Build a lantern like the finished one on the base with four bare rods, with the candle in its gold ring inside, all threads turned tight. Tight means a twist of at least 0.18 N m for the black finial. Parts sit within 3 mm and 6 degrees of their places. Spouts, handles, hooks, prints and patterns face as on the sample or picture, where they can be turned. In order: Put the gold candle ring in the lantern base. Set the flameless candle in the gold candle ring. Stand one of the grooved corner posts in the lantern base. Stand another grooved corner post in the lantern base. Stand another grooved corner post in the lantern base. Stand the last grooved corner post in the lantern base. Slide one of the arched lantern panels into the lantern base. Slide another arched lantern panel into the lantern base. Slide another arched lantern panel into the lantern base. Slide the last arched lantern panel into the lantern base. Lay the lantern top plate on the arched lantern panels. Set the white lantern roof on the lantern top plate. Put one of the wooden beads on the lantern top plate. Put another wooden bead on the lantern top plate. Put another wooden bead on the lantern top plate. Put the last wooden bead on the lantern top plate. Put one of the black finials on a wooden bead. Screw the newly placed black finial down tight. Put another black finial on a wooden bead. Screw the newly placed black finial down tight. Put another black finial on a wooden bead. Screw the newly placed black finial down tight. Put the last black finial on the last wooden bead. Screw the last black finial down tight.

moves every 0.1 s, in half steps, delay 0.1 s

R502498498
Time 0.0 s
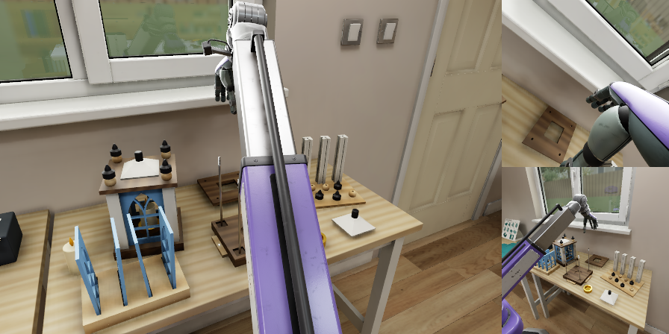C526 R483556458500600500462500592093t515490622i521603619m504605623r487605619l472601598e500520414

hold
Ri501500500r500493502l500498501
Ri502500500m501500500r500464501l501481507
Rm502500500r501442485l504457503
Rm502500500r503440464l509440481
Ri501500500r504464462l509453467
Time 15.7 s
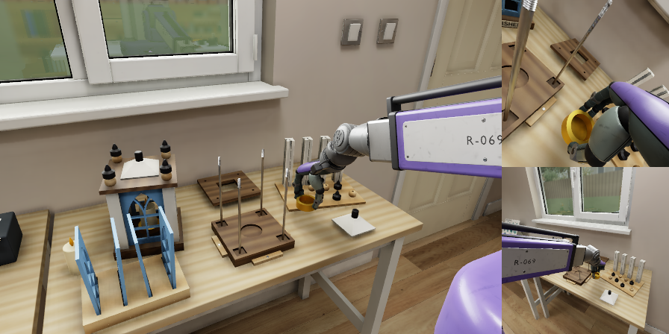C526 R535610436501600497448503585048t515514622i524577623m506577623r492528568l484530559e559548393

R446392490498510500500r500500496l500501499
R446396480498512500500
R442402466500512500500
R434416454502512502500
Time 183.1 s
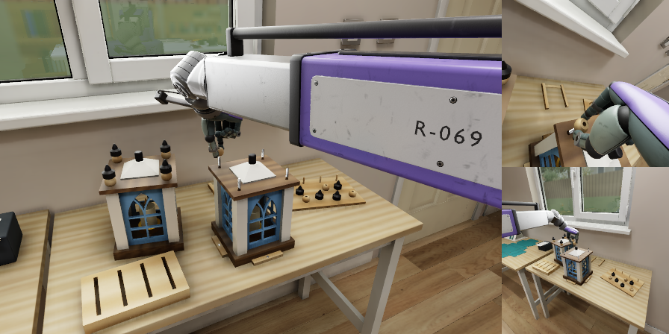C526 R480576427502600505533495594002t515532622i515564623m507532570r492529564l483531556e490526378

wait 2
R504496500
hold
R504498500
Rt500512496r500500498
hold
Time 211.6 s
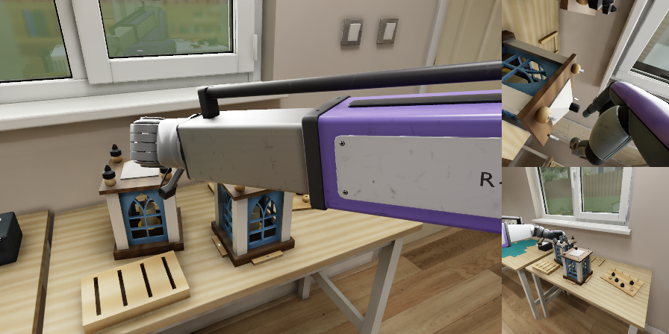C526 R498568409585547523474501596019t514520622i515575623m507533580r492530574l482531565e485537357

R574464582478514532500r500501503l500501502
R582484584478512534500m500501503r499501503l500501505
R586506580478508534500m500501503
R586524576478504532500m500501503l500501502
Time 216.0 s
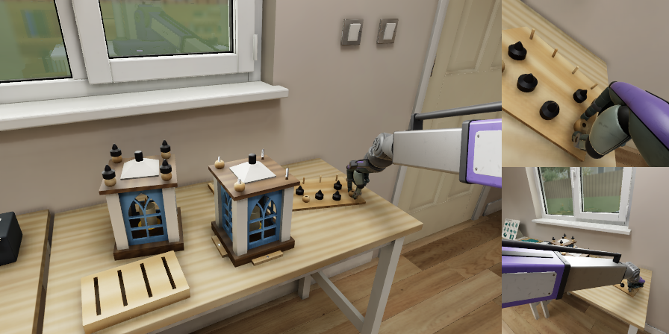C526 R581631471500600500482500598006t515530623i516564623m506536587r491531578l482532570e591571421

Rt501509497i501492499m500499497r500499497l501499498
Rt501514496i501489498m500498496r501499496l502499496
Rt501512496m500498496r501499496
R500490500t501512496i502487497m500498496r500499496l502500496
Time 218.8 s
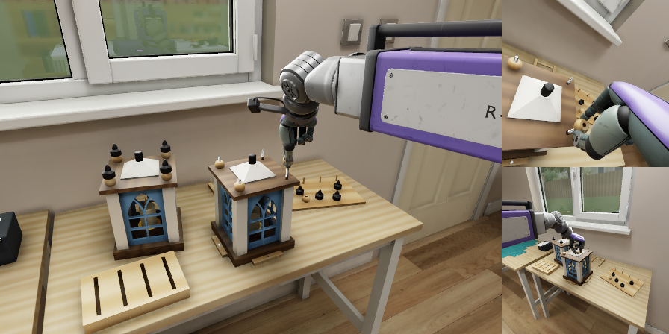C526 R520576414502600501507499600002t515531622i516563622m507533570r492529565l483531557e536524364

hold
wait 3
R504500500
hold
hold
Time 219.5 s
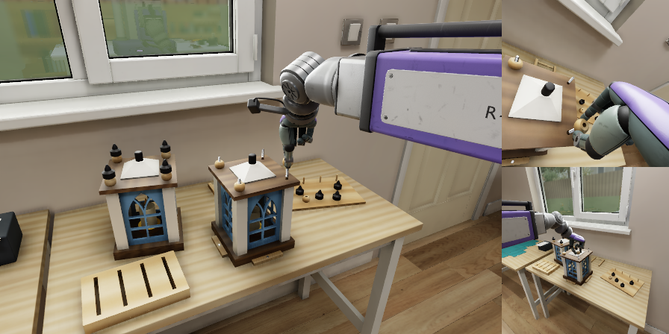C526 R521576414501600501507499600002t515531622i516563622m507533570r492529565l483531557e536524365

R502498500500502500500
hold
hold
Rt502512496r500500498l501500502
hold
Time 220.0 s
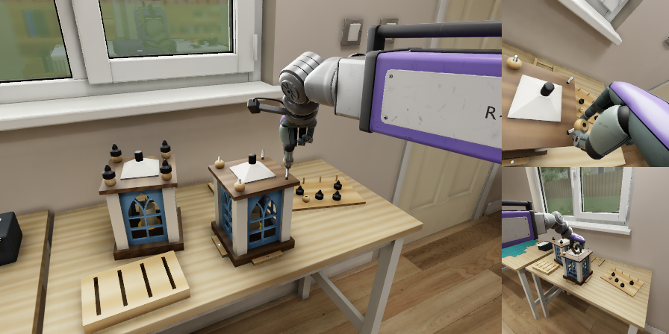C526 R521576414501600501508499600002t516531622i516563622m507533570r492529565l483531557e536524365

hold
Rt501512496l501500502
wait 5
R504504500
R504508500
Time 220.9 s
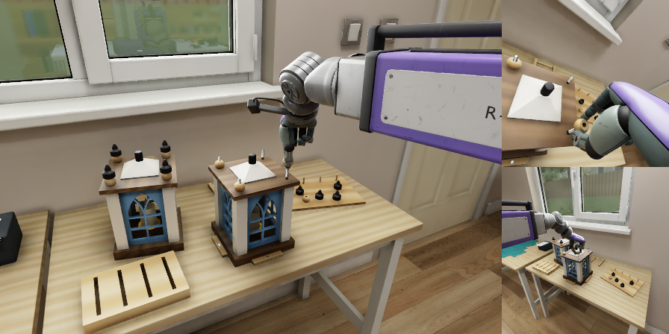C526 R521576414501600501508499600002t516531622i516563622m507533570r493529565l484531557e536524365

R502510500
R502508500
R502506498
hold
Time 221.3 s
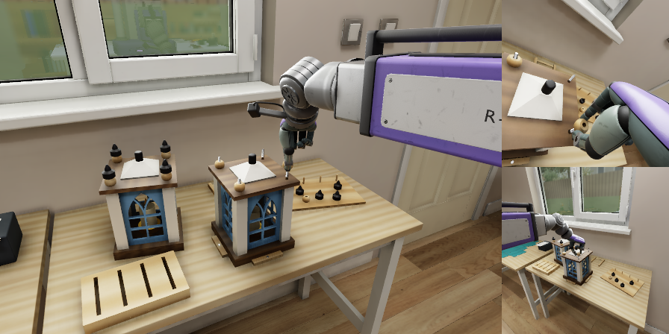C526 R521578414501600501508499600002t516531622i516563622m507533570r493529565l484531557e536526365

hold
R502498500
hold
R502502500
R502512500
R502520500
R502524500
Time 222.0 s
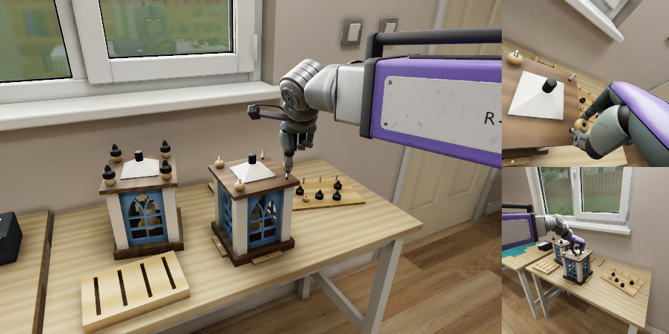C526 R521580414502600501508499600002t516531622i516563622m507533570r493529565l484531557e536528365

R502522500
R502518500
R502510500
R502504500
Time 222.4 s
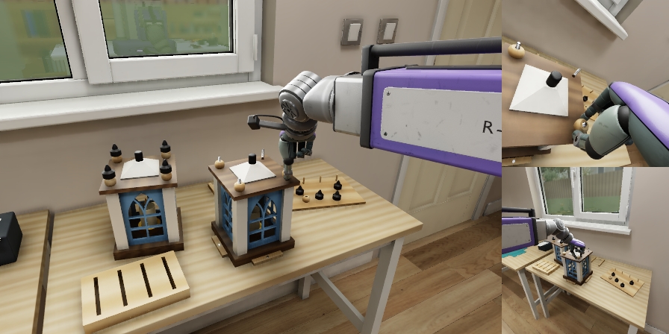C526 R521584414501600501508499600002t516531622i516563622m507533570r493529565l484531557e536531365

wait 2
Rt500509497i501491498l500500502
R502496498t500503499i500497499r500500499l500500501
Rt500499500i500501500r500500501l501500500
R502494500r499500500l501500500
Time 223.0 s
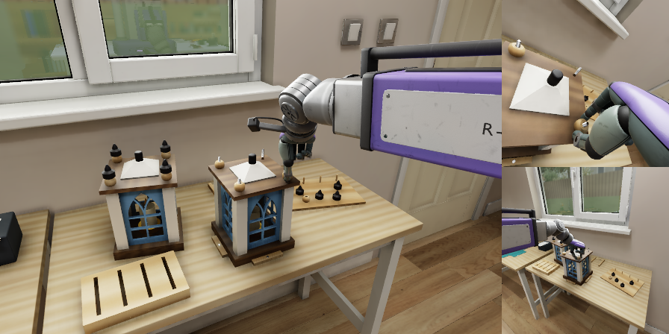C526 R521585414501600501508499600003t516530622i516564622m507533570r493529565l483531558e536531365

R502484500t500499500i500501500r500500499
R504470500500498500500r500500499
R518460504500494500500t500497500i500503500
R536466510500488500500t500492500i500507501m500500504r500500503l500500502
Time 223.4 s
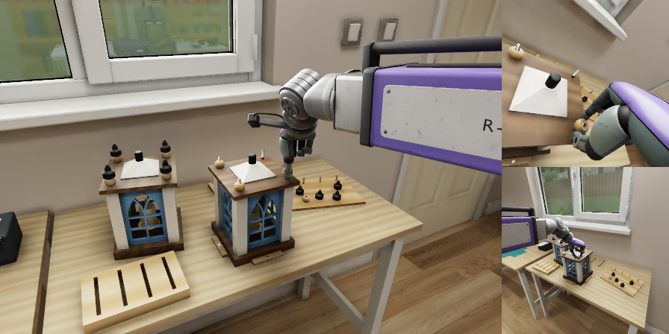C526 R521581414502600501507499600006t516529622i516565622m507533570r493528565l483531557e537527365

R558502528500478502500t500492500i500509501m500501505r499501506l499500505
R570540546500466502500t499494500m500502511l500499507
R568564564500458500500m500501506l499501508
R556570576500452500500i499501500r500501503
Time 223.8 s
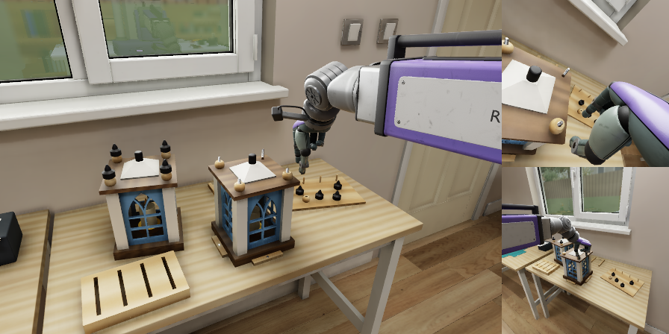C526 R532583421501600501489500599019t515521622i516574623m507534579r492529571l483530563e551531372

R544570586500450500500m499501503r500501503
R534568592500448502500m499502504r500501503l500501502
R526568594500446502500m500501503r499501503l500501502
R520570592502446502500m500501503r499501503l500501502
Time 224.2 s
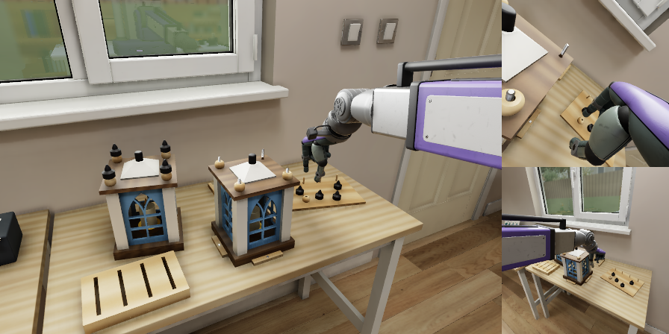C526 R540597438500600500456500590020t515520622i515575623m506535583r492531575l482532567e563543394

R514572590502448500500m500501503
R512576588500452500500l501500501
R508580576500458500500m500501502l501500501
R508580562500464502500m500500501
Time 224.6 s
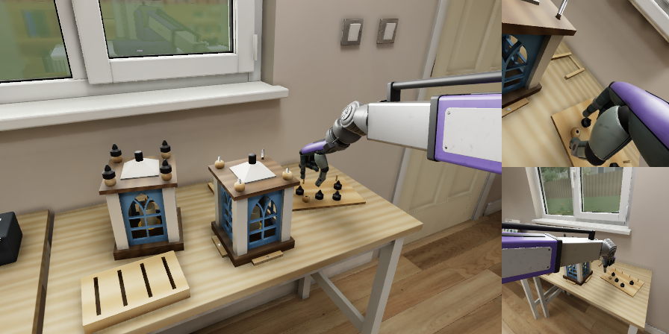C526 R543612456500600500428500570021t515520622i515575623m506536586r491531578l482532569e570557418

R504566538502474502500m500500501l500500501
R504548520502484500500l500500501
R502526504500492500500
hold
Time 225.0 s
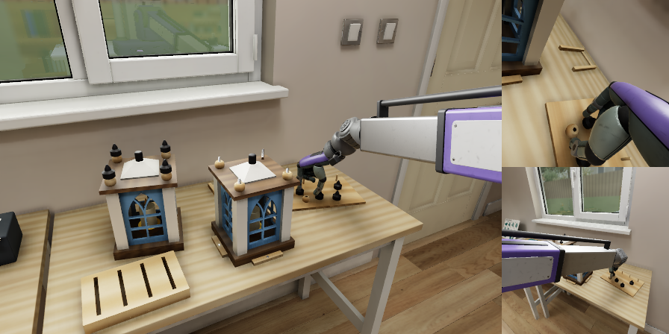C526 R543625463500600500418500557021t515520622i515575623m506536587r491532578l482532570e572567427

hold
hold
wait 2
R498496498
hold
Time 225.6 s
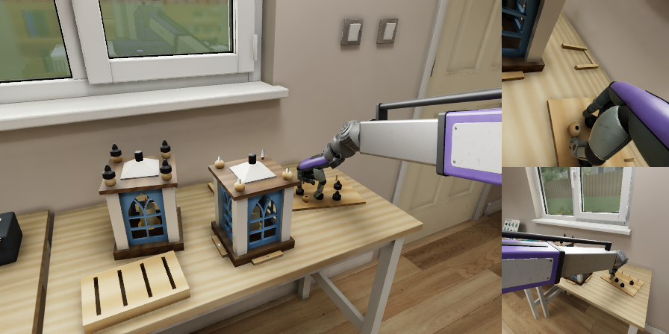C526 R543625463499600500418500557021t515520622i515575623m506536587r491532578l482532570e572567427

hold
hold
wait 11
R502512498t500501500i500496500
R502526498t500504500i501489499
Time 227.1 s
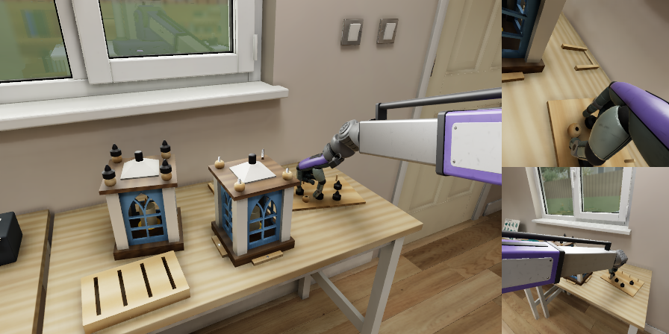C526 R543626463499600500418500557021t515520622i515574623m506536587r491532578l482532570e572567427

R502530498t500505500i501489499
R502522500t500505500
Rt500504500i500498500
Rt500504500
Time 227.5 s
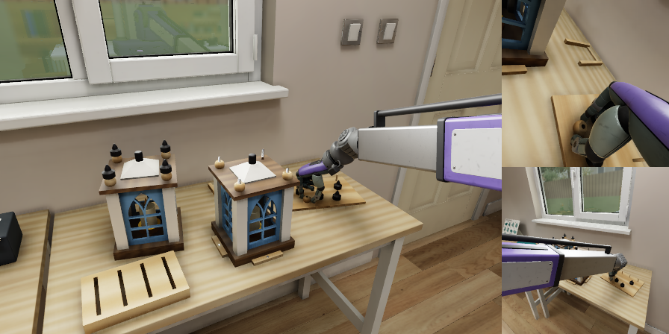C526 R543631463499600500418500557010t515525622i516563622m506536587r491532578l482532570e572571427

Rt500504500i500499500
Rt500505500i501496499
Rt500505500
Rt500504499
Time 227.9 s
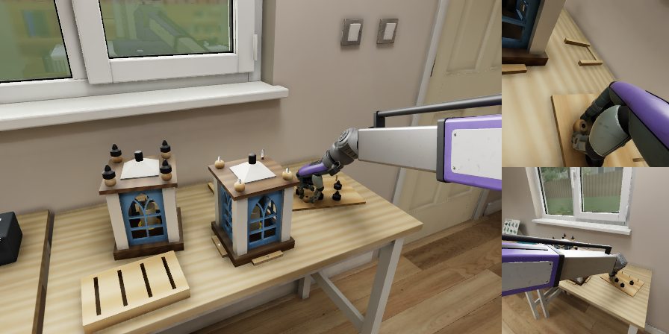C526 R543631463499600500418500557006t515528623i516563622m506536587r491532578l482532570e572572427

Rt501508497i501493499m500499497r500499497l501500498
Rt501513495i501488497m500498496r500499496l502499496
Rt501512496m500498496r500499496
R502490498i502487497m500498496r500499496l502500496
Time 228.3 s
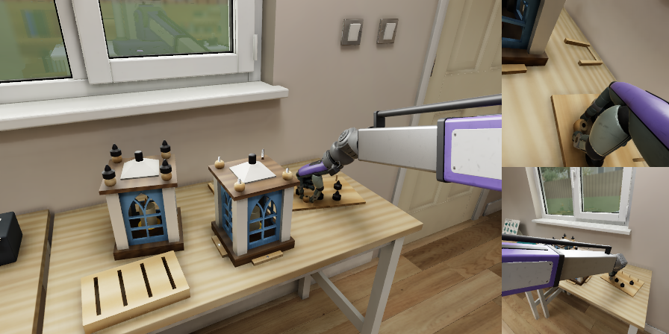C526 R543631463499600500418500557004t515530622i516562622m506535584r491531576l483531567e572572427

R502476498i502488497m500498496r500499496l501500496
R500456498m500499496r500499496l501499496
R498440496m500499496r500499496l501499496
R490422492m501499496r500499496l501500496
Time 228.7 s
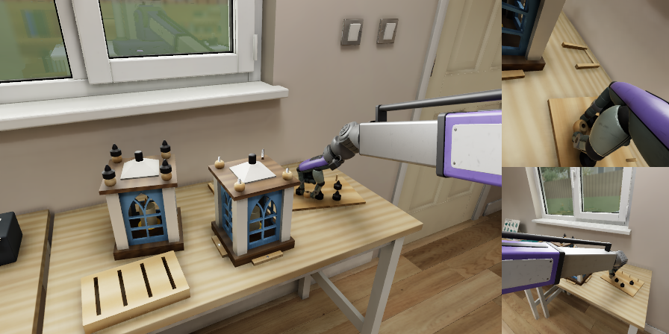C526 R543625463499600500418500557003t515529622i516561622m506533579r491529572l483531562e572568427

R480408486m501499496r500499496
R468402478500500498500i501490497m500499496r500499496l500500498
R460402472t502512496m500499496r500500496l500500498
R452404470
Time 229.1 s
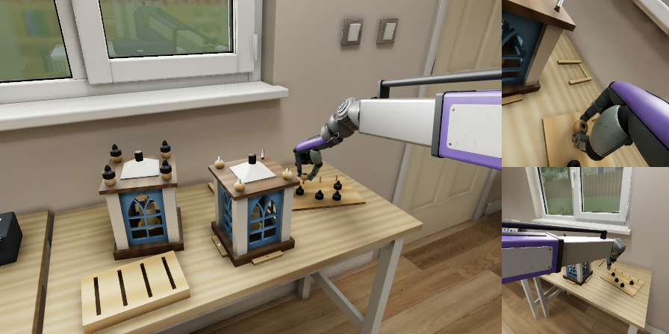C526 R537605459500600500418500557003t515529622i516561622m507532573r492528567l483531557e567549422

R446408466m500500497r500500497
R442414464
R438418460
R434420458
